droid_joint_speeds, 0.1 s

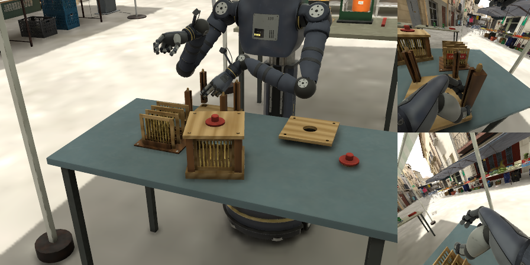R joints 30 27 -20 135 -16 -99 102, 557 -260 322, 86 18 -47, 31 -93 20, 42, tips 15 18 124, 24 75 125, 7 75 126, -10 40 66, -22 39 60. L joints 43 8 -88 116 -6 -79 121, 370 -186 87, 9 -69 -72, -99 -11 -3, 20, tips 15 -28 124, 24 -63 125, 6 -63 125, -10 -43 56, -22 -42 51. Torso joints 693. Base. Camera 1951 721 783, -77 -46 -44, -50 87 -5

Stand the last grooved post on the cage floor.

[0.00, 0.00, 0.00, 0.00, 0.00, 0.00, 0.00, 0.56, 0.000, 0.000, 0.000, 0.000, 0.000, 0.000, 0.000, 0.000, 0.000, 0.000, 0.000, 0.000, 0.000, 0.000, 0.000, -0.01, 0.00, 0.00, -0.02, -0.01, 0.02, 0.00, 0.95, 0.000, 0.000, 0.000, 0.000, 0.000, 0.000, 0.000, 0.000, 0.000, 0.000, 0.000, 0.000, 0.000, 0.000, 0.000, 0.000, 0.000, 0.000, 0.00]
